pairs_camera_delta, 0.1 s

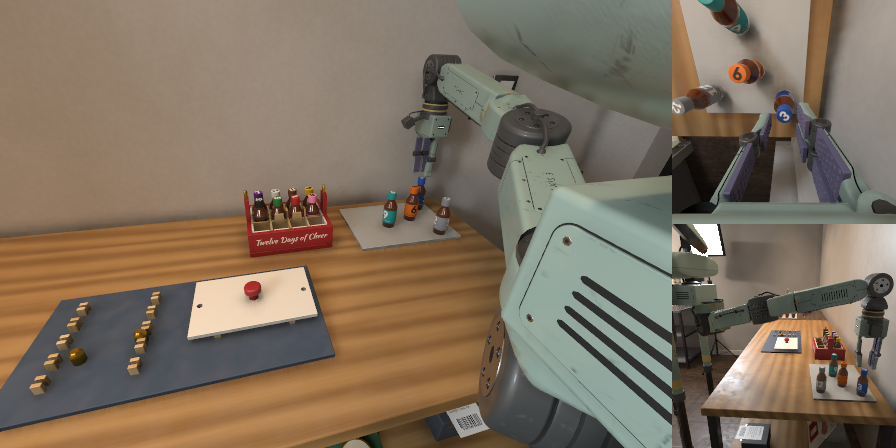R 247 -158 862, -3 87 49, -27 -48 83, 30. Base. Camera 418, 3 -87 -50

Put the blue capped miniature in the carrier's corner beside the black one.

position x=-1 y=+6 z=+4 | base forward=+0 left=+0 turn_left=+0.0
